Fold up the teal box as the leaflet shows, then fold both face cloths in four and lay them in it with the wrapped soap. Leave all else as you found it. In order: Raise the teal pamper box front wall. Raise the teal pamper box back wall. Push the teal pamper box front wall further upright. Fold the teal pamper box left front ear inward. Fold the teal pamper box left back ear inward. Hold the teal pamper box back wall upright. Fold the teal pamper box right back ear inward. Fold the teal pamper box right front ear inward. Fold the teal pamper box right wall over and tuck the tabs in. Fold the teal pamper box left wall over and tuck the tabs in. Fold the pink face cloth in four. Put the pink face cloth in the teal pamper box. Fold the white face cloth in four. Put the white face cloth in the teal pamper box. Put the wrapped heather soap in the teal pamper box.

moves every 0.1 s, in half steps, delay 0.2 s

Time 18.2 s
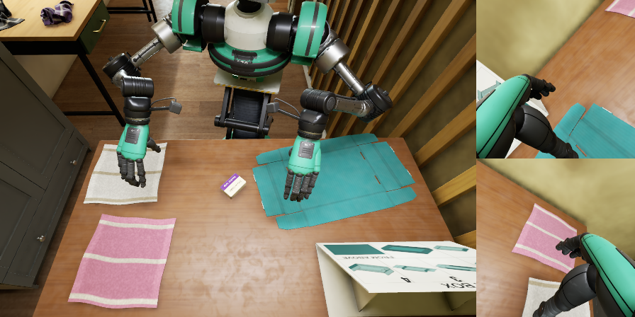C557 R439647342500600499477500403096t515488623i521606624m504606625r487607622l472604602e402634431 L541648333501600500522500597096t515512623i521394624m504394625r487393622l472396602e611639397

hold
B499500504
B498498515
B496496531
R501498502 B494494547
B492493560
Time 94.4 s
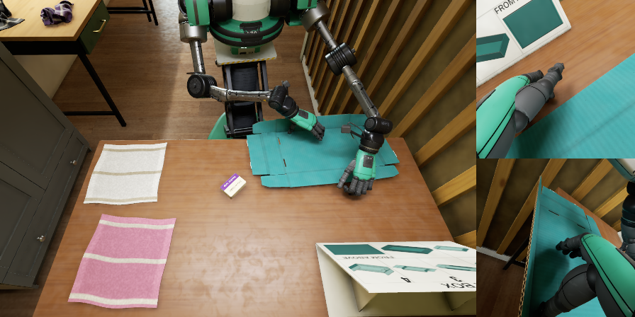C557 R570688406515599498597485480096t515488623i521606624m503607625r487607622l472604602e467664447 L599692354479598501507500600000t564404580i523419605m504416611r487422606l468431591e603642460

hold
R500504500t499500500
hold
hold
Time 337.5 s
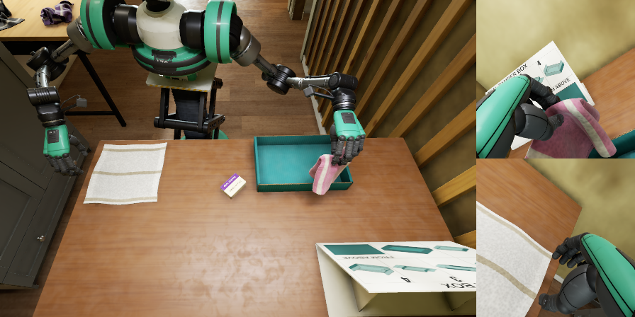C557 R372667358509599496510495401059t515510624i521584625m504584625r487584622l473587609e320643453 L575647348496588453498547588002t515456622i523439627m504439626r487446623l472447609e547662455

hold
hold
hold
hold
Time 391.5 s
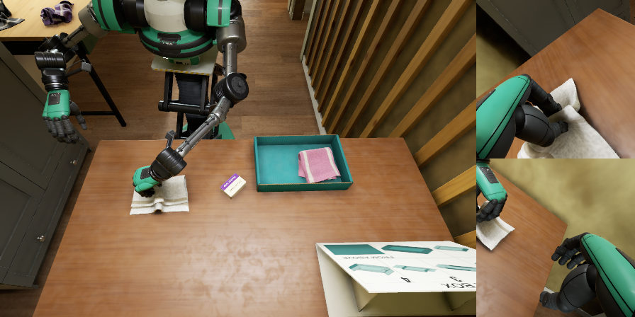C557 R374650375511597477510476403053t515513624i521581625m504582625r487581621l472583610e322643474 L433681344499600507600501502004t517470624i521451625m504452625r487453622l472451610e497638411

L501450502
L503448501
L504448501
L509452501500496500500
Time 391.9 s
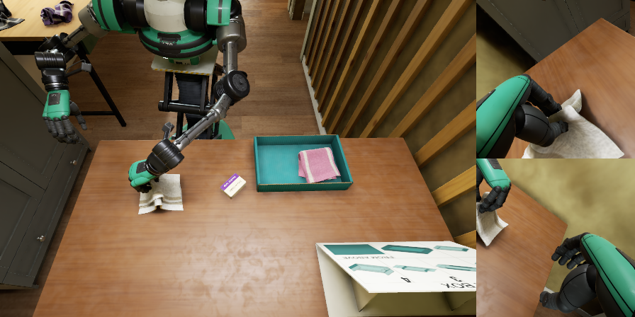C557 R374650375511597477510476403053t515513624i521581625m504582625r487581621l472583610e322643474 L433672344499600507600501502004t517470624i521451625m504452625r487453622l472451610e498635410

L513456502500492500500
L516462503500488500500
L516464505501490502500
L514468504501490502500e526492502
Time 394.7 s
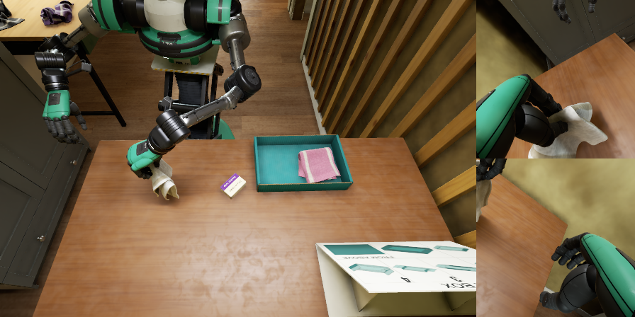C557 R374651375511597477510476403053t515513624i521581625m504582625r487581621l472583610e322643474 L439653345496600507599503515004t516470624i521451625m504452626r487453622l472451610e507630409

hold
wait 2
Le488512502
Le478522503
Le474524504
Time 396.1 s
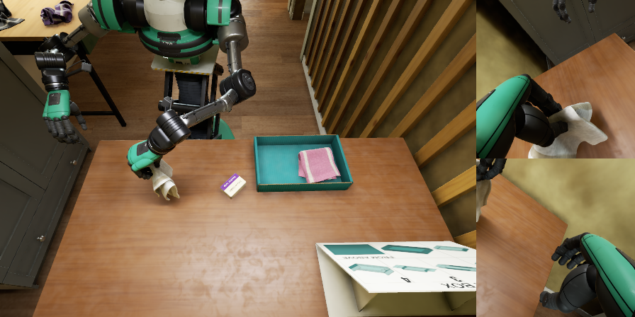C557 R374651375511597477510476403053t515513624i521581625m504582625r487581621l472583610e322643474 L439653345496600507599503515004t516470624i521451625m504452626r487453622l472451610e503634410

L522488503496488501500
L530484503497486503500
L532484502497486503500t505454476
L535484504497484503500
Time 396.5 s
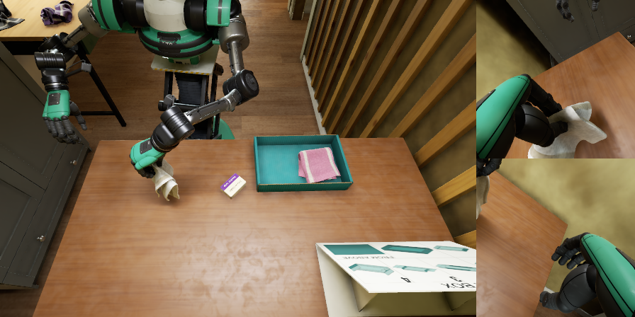C557 R374651375512597477510476403053t515513624i521581625m504582625r487581621l472583610e322643474 L441651345495600505598504520004t516470624i521451625m504452626r487453622l472451610e506635411

L535484504496482501500
L537484505494482502500
L541484504495482504500
L545484504495480504500
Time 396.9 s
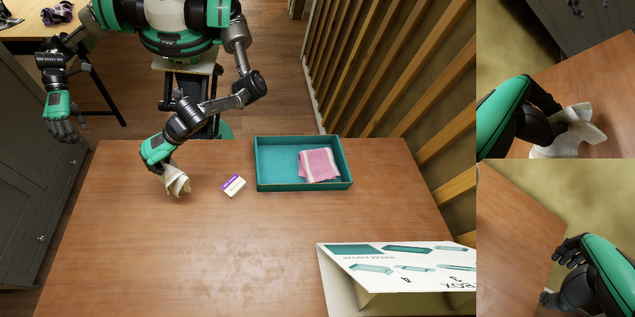C557 R374651375512597477510476403053t515513624i521581625m504582625r487581621l472583610e322643474 L448648346493600501595506531004t516470624i521450625m504452626r487453622l472451610e513638413

L547482504495478504500
L552484504492476502500
L556484503492474502500
L560486504491474505500
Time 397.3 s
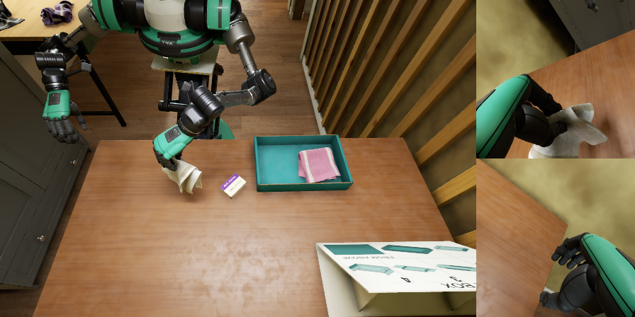C557 R374651375512597477510476403053t515513624i521581625m504582625r487581621l472583610e322643474 L457645346491599496589510544004t515470624i522450625m504452626r487453622l472451610e521640418

L564488505491474505500
L568490503491472505500
L570490503491470505500
L573490504489468506500
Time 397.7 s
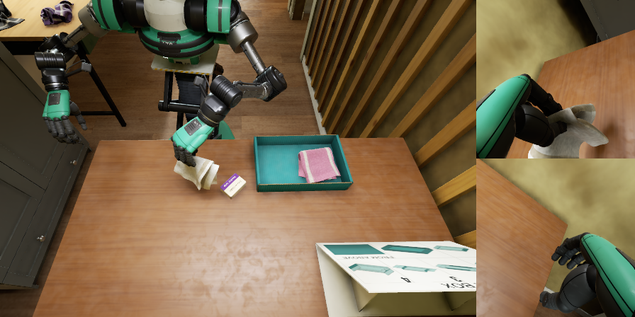C557 R374651375512597477510476403053t515513624i521581625m504582625r487581621l472583610e322643474 L470642347489599487580516558004t514469624i522450626m504451626r487453622l472451610e531643424

L575492504489468504500e547510548
L575492504489468504500
L574494502491468505500
L573492500489468504500r501501499
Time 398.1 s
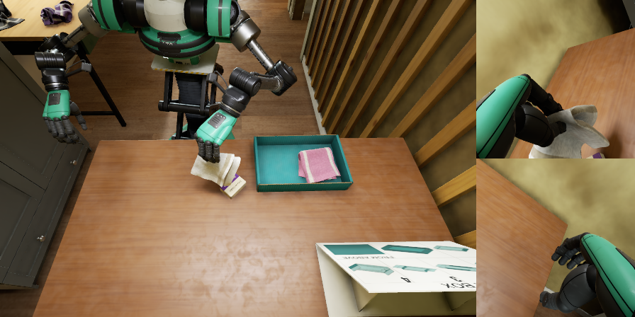C557 R375651375512597477510476403053t515513624i521581625m504582625r487581621l472583610e322643474 L483641347489597478566523571004t514469624i522450625m504451626r487452622l472451610e542644434

L571496500489470504500
L567498500486470502500
L563500499487470500500
L560500498487472500500
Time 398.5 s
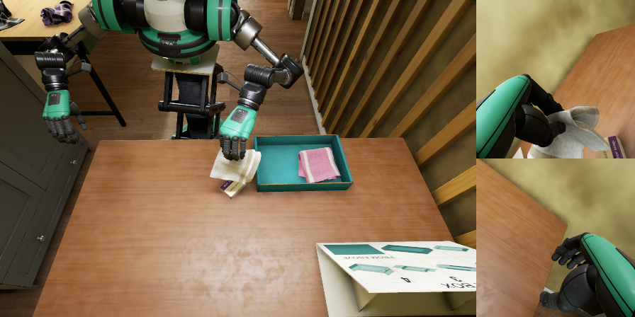C557 R375650375512597477510476403053t515513624i521581625m504582625r487581621l472583610e322643474 L499639347492594467547532582004t512469624i522450625m504450627r487452622l472451610e550644444

L558500498487472500500
L554502498487474500500
L552504498487474500500
L547506497489476499500
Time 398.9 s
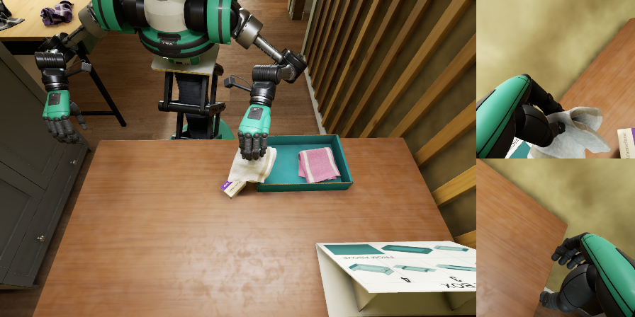C557 R374651375512597477510476403053t515513624i521581625m504582625r487581621l472583610e322643474 L512639346500591458530540587004t512469624i522450625m504450627r487451623l472451610e554645452

L546506498490478501500
L541506497490480501500
L537508499489480499500
L535508499491482499500
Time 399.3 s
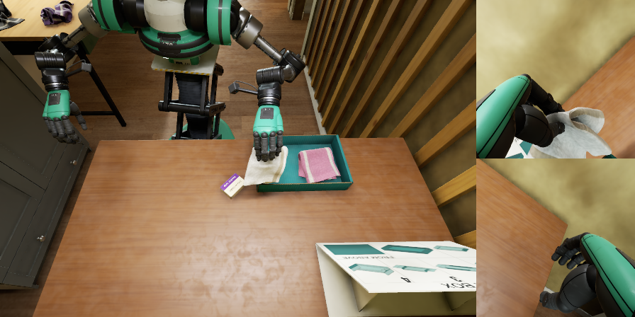C557 R374651375511597477510476403053t515513624i521581625m504582625r487581621l472583610e322643474 L521640345506587451516547587003t511469624i522450625m504449627r487451623l472451610e554649458

L534506500491484499500
L531508499491484499500
L529510499493484498500
L529512499494486500500
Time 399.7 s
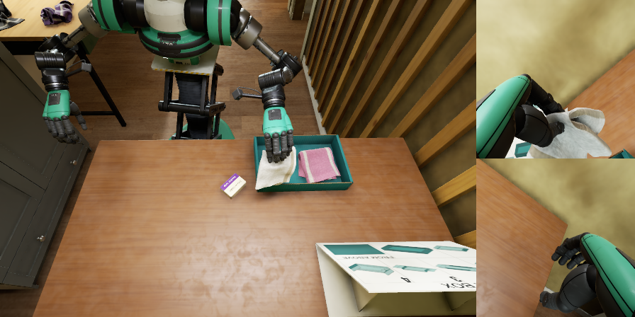C557 R375650375511597477510476403053t515513624i521581625m504582625r487581621l472583610e322643474 L529642345513584447506553585003t511468624i522450625m504449627r487451623l472451610e552653461

L527512498494488500500
L516508499496492499500
hold
hold
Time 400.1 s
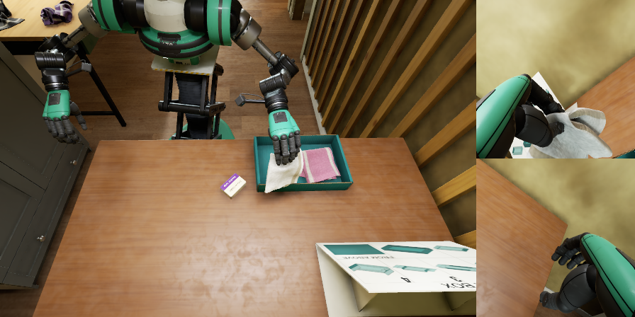C557 R375650375511597477510476403053t515513624i521581625m504582625r487581621l472583610e322643474 L535644345518581444498557582003t510468624i522451625m504449627r487450623l472451610e550657464

hold
hold
hold
hold
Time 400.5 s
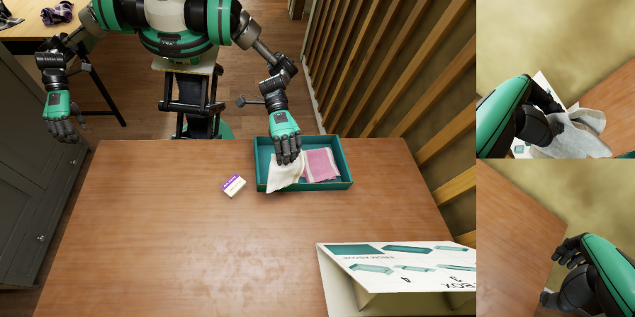C557 R374650375511597477510476403053t515513624i521581625m504582625r487581621l472583610e322643474 L535644345519581444498557582003t510468624i522451625m504449627r487450623l472451610e550657464

hold
hold
hold
hold
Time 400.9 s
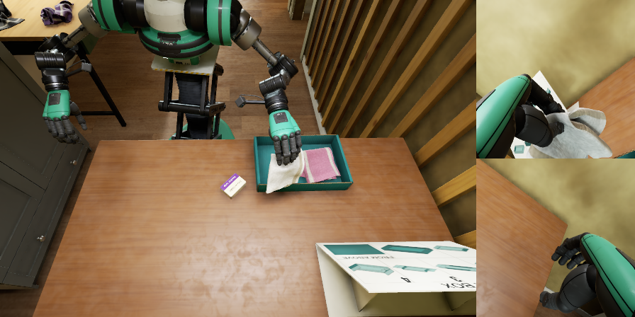C557 R375650375511597477510476403053t515513624i521581625m504582625r487581621l472583610e322643474 L535644345519581444498557582003t510468624i522451625m504449627r487450623l472451610e550657464

hold
hold
hold
hold
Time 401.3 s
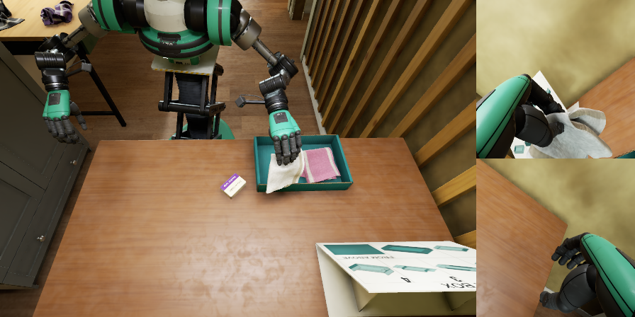C557 R375650375511597477510476403053t515513624i521581625m504582625r487581621l472583610e322643474 L535644345519581444498557582003t510468624i522451625m504449627r487450623l472451610e550657464

hold
hold
hold
hold
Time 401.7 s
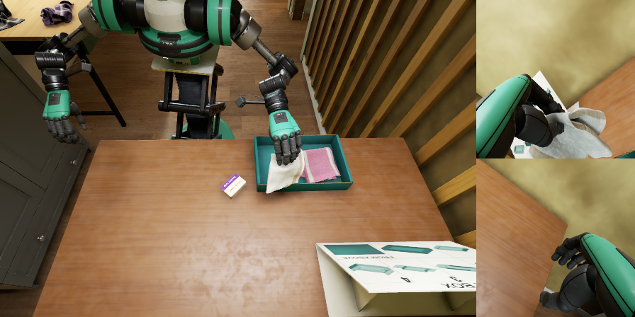C557 R375650375511597477510476403053t515513624i521581625m504582625r487581621l472583610e322643474 L535644345519581444498557582003t510468624i522451625m504449627r487450623l472451610e550657464

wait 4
L502504499
L502510499500502500500
L503518497498504501500
L503520497
L503520497496502501500
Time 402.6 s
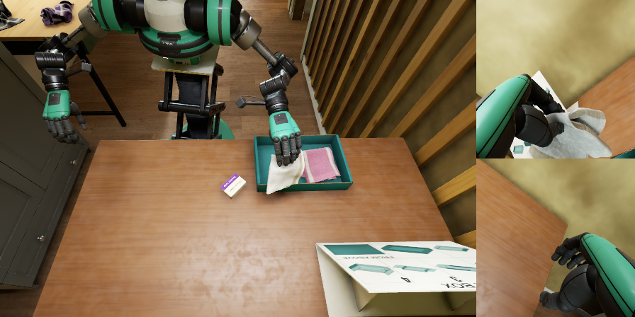C557 R374651375511597477510476403053t515513624i521581625m504582625r487581621l472583610e322643474 L535645344518581444499557582003t510468624i522451625m504449627r487450623l472451610e550657464

L501520497494502500500
L501524497
L504526499496502499500
L504526499494504500500
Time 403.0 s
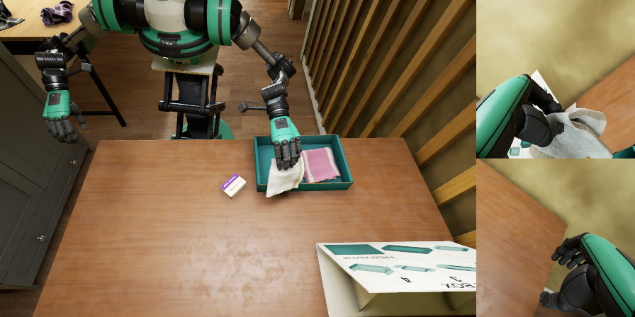C557 R374650375511597477510476403053t515513624i521581625m504582625r487581621l472583610e322643474 L535650344517579441500559581003t510468624i522450625m504449627r487450623l472451610e548660466

L504528499494504500500
L501530497494506502500
L501532497494506502500
L501532502496508501500
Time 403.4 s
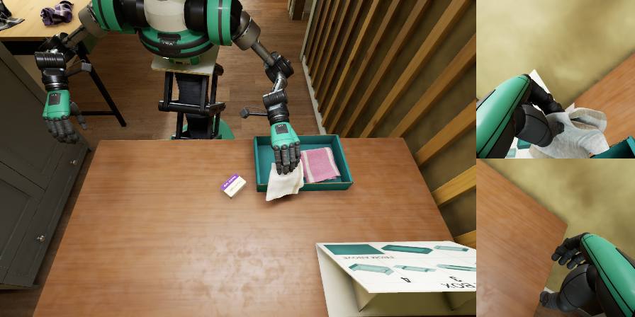C557 R375650375511597477510476403053t515513624i521581625m504582625r487581621l472583610e322643474 L536655343516577438502562578003t510468624i522450626m504449627r487450623l472451610e547662470

L501532508496508501500
L501528516496510501500
L502526525499510503500
L501520531503508501500
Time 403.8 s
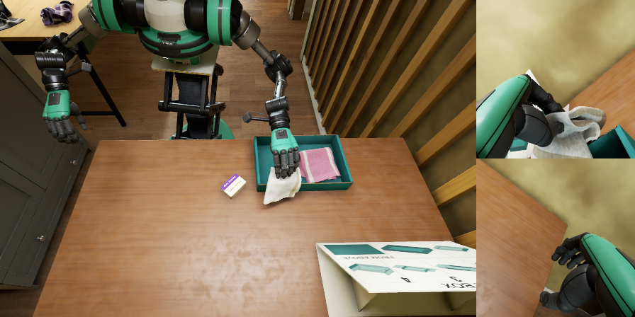C557 R374651375511597477510476403053t515513624i521581625m504582625r487581621l472583610e322643474 L536662344511576435506564576003t511468624i522450626m504449628r487450623l472451610e547663473

L500518534507504502500
L499518536509502501500
L500516538511502503500
L499518536513504502500
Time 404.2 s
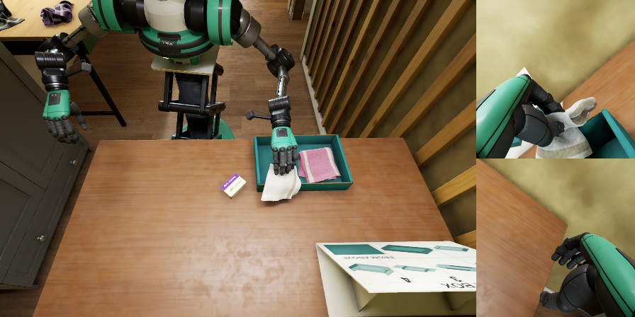C557 R375650375511597477510476403053t515513624i521581625m504582625r487581621l472583610e322643474 L536666350507577437509562578003t511468624i522450626m504449627r487450623l472451610e549661480

L501518535515504501500
L500520534517502501500
L500520532518502503500
L499520530518502503500
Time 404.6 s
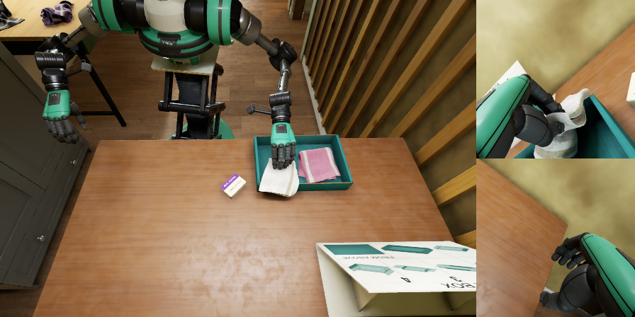C557 R375650375511597477510476403053t515513624i521581625m504582625r487581621l472583610e322643474 L536670358505583444510555583004t511468624i522450626m504449627r487450623l472451610e551657486

L501520529518502503500
L500518527515502501500
L500518525515502501500e513476508
L499518523515502501500e514476506
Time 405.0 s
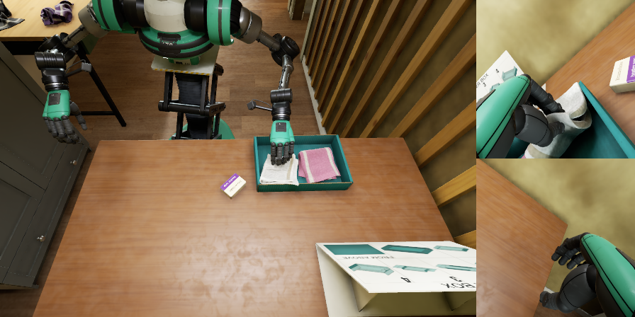C557 R374651375511597477510476403053t515513624i521581625m504582625r487581621l472583610e322643474 L536674363503588453510546588004t511468624i522450625m504449627r487451623l472451610e554653490

L498516521518502503500e514478504
L500516521516502503500
L500514519514502504500t510455476
L502514518514502504500
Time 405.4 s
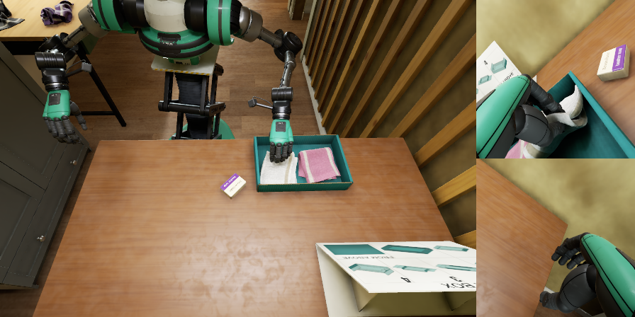C557 R375651375511597477510476403053t515513624i521581625m504582625r487581621l472583610e322643474 L535679369501593464511536593004t511469624i522451625m504449627r487451623l472451610e556649491

L501512516513502502500
L500512515511502503500
L500512515511502503500
L500510515511502503500
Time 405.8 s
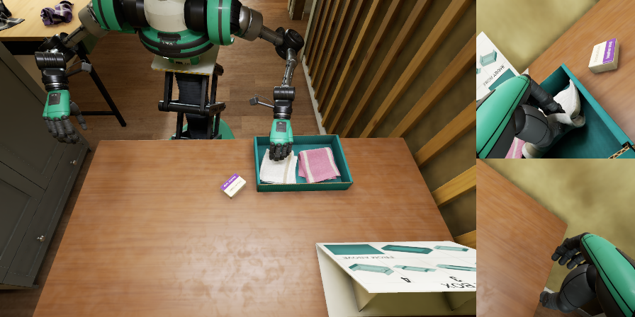C557 R375650375511597477510476403053t515513624i521581625m504582625r487581621l472583610e322643474 L535682373498596472511528595004t511469624i522451625m504449627r487451623l472451610e557647492

L500508513509502503500
L500506506507500502500
hold
hold
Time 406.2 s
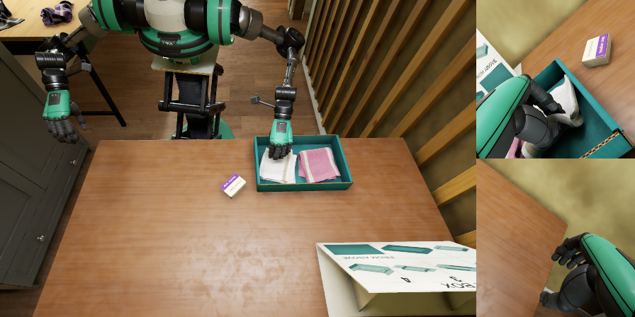C557 R375650375511597477510476403053t515513624i521581625m504582625r487581621l472583610e322643474 L535684376496598478512522597004t511469624i522451625m504449627r487451622l472451610e558646492

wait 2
L501498502t509457479i497523488m501514492r500501499l500499500
Lt507470490i498512494m500507495r500498499l500496500
L501500502500498500500t505488498i500496500m500496498r500492500l500492500
Lt504492500i500493501r500495499
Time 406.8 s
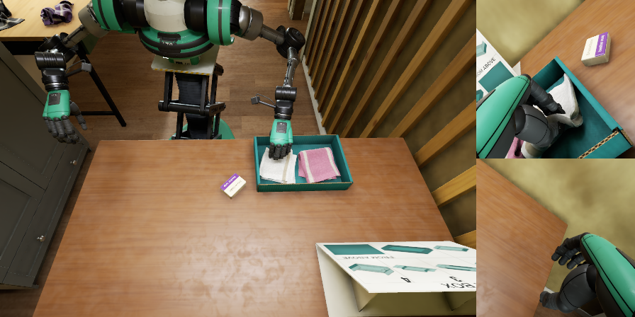C557 R375650375511597477510476403053t515513624i521581625m504582625r487581621l472583610e322643474 L536684376496598479511521597004t511469624i521451625m504450627r487451622l473450610e558645492

Lt505498500i501489500m501493498r501491499l500493500
L501498502t505495499i500497498m501498498r500497500
L501498502500498500500t504501499i500494497m501494498r500493500l500494500
L501498502t503500499i500498498m500497499r500498500
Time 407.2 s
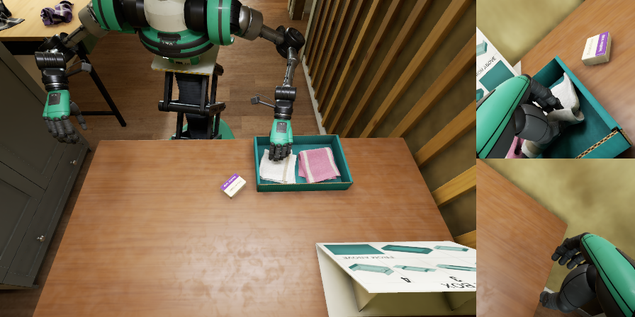C557 R375650375511597477510476403053t515513624i521581625m504582625r487581621l472583610e322643474 L536684376496598479511521597011t514467625i521440626m504441626r488442621l473442610e558646492

L501496502t502506499i500493498m500492499r500493500l500493500
L499494504t501506500i500496501m500496501r500495500l500494500
L500488506t500509500i500495501m500495501r500493500l500492500
L501480510502500499500t498507501i500497502m500496501r500494500l500494500
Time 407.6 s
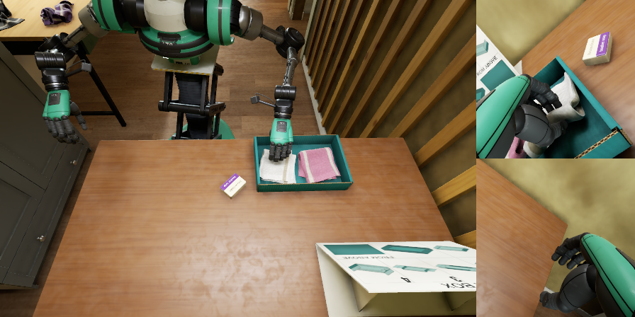C557 R375650375511597477510476403053t515513624i521581625m504582625r487581621l472583610e322643474 L536683377496598479510521597020t517469624i521434623m504434624r487436622l473435610e558646493

L500470513t498506501i500496501m500495501r500494500l500494500
L498462513504500501500m500497500
L500456515504500501500t499504500i500495500m500496500r500495500l500495500
L500454513504502499500t500501500i500499500m500499500r500499500l500499500
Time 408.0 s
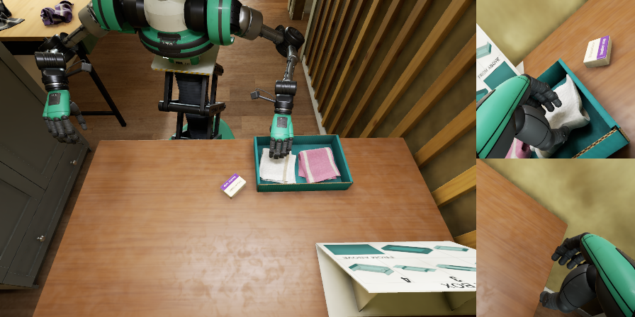C557 R375650375511597477510476403053t515513624i521581625m504582625r487581621l472583610e322643474 L536679379496598480510520597034t515478625i521429626m504429626r487429622l472427610e558646494

L493458504504504499500t500504500i500496500m500496500r500496500l500496500
L483464493504506499500t500502500i500499500m500498500r500499500l500499500
L479470486504508499500t500504500i500496500m500496500r500496500l500496500
L481474485503510497500t500501500i500499500m500499500r500499500l500499500
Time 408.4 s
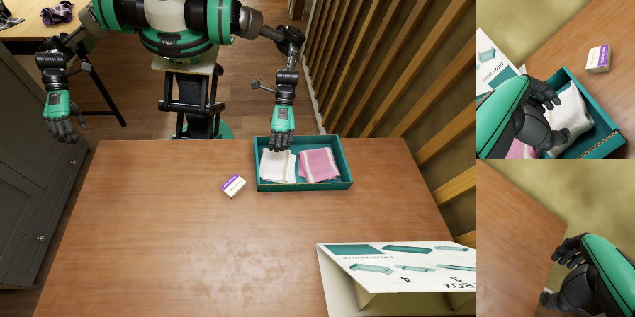C557 R375650375511597477510476403053t515513624i521581625m504582625r487581621l472583610e322643474 L535670380496598483511517598040t515481625i521425626m504425625r487425622l472423610e558644494

L483478486501510497500t500504500i500496500m500496500r500496500l500496500
L483480486502510499500t500502500i500498500m500499500r500498500l500498499
L484482488502508499500t500504500i500497500m500497500r500497500l500497499
L486484490502506499500
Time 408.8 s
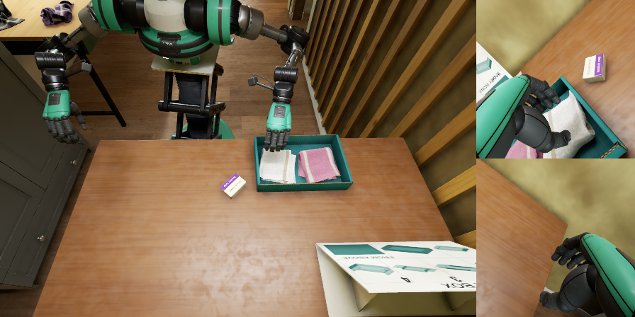C557 R375651375511597477510476403053t515513624i521581625m504582625r487581621l472583610e322643474 L531665377497599485518516597047t515484625i521422626m504422625r487422622l472420610e561640488

L492488494l500498500
hold
L498498501
hold
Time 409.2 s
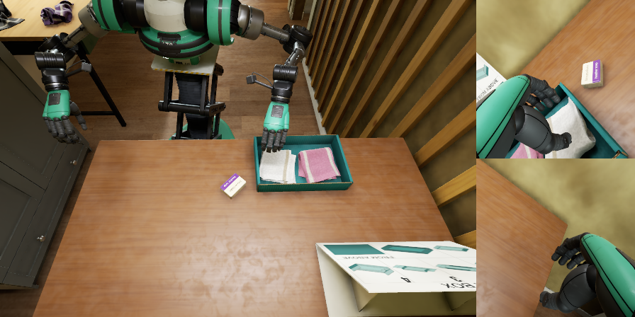C557 R374651375511597477510476403053t515513624i521581625m504582625r487581621l472583610e322643474 L529663376497599486521514597052t515487625i521420626m504420625r487420622l472417609e563638484

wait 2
L494500494502504499500t500501500i500498500m500498500r500498500l500499500e506486492
L488502487502508499500t500502500i500497500r500497500l500498500e509476482
L482502483502512499500t500503500i500496500m500497500r500496500l500498500
L479502481502512499500r500498500l500498500
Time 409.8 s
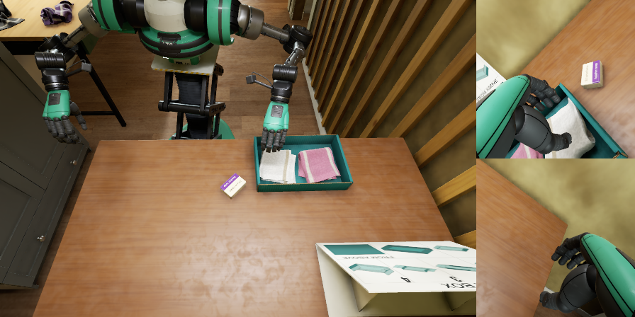C557 R375650375511597477510476403053t515513624i521581625m504582625r487581621l472583610e322643474 L528663375496599486522514597052t515487625i521420626m504420625r487419622l472417609e563637483

L477500480504512499500t500504500i499496500m500496500r500496500l501498501
L476502478504514499500i499498500r500498500l500497500
L471502476504516501500t500506500i500495500m500494500r500495500l500496499
L468502472504516501500t500503500i500497500m500497500r500497500
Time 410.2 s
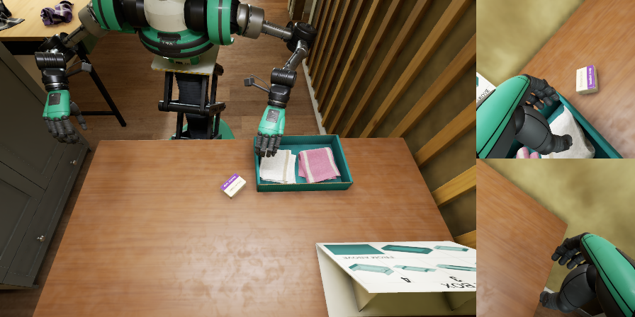C557 R375651375511597477510476403053t515513624i521581625m504582625r487581621l472583610e322643474 L524663372496599489530512595059t515490625i521416626m504416625r487415622l472413609e565631477

L465502469504518499500t500507500i500493500m500494500r500493500l500493498
L462504468504520499500t500504500i500496500m500497500r500496500
L459508465504520499500t500507500i500493500m500492500r500493500l499491496
L456512461506520500500t500504500i500497500m500496500r500496500l499494498
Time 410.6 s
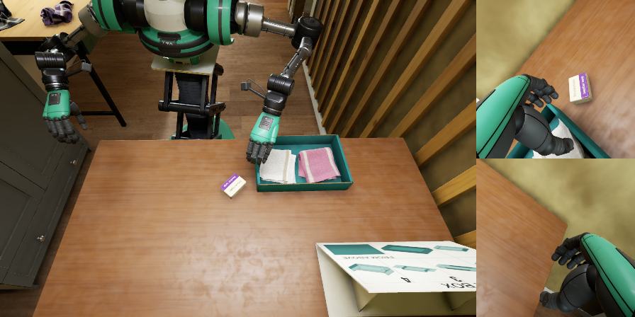C557 R375650375511597477510476403053t515513624i521581625m504582625r487581621l472583610e322643474 L518664366496600493541508591070t515496625i521410626m504411625r487410622l473412609e566621468

L453516458506520498500t500507500i500493500m500492500r500493500l499493497
L451518457506520498500t500504500i500496500m500496500r500496500
L452520461506520498500t501506499i500494499m500493500r500493500l500494497
L457520463504518501500
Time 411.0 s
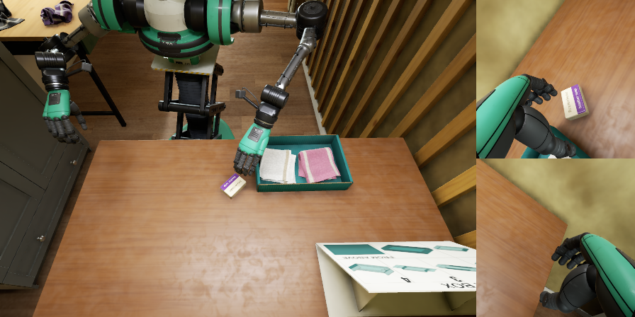C557 R375650375511597477510476403053t515513624i521581625m504582625r487581621l472583610e322643474 L510666358496600497554504584085t514503625i521403626m504404626r487403622l472403606e562602453

L466524471504516499500t500505499i500495499m500495500r501495500l500496498
L472528479502514499500
L481528487r500498500
L489530491
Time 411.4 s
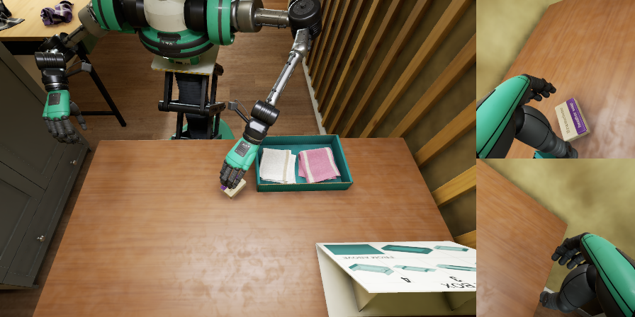C557 R374651375511597477510476403053t515513624i521581625m504582625r487581621l472583610e322643474 L501670351497600502564500577096t515509624i521397625m504397626r487396622l472398603e554595439

L496532495
L499532498
L500520500
hold
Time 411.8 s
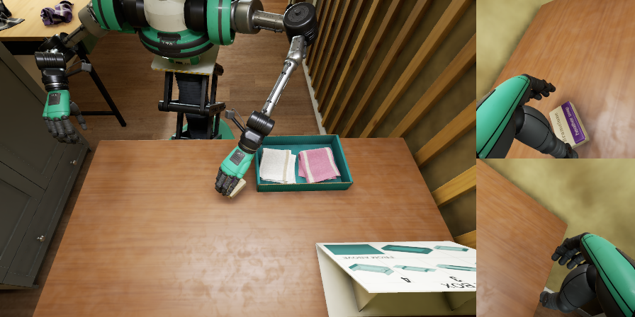C557 R374650375511597477510476403053t515513624i521581625m504582625r487581621l472583610e322643474 L498677349498600502567500574096t515511623i521395624m504395626r487394622l472396603e550597434

hold
L501500502
hold
L500502500r500501500
L500506500
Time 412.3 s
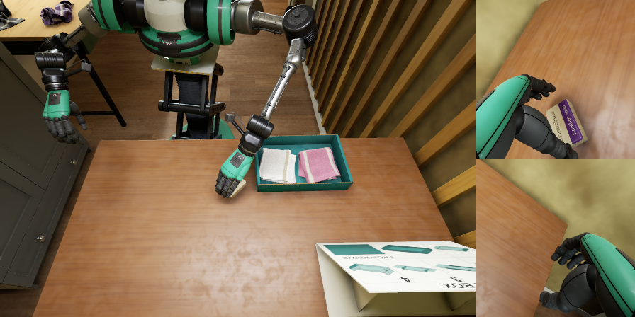C557 R374650375511597477510476403053t515513624i521581625m504582625r487581621l472583610e322643474 L498679349498600502567500574096t515511623i521395624m504395626r487394622l472396603e550598434

L502510499
L502512499
L502512499i500501500
L502512499
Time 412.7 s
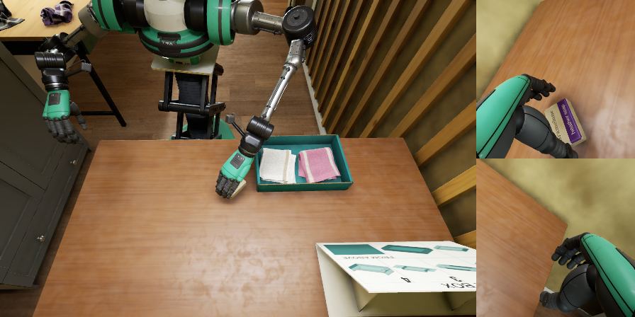C557 R374651375511597477510476403053t515513624i521581625m504582625r487581621l472583610e322643474 L498681349498600502567500574096t515511623i521395624m504395626r487395622l472396603e550598433

L502512499
L500510500
L500510500
L500512500
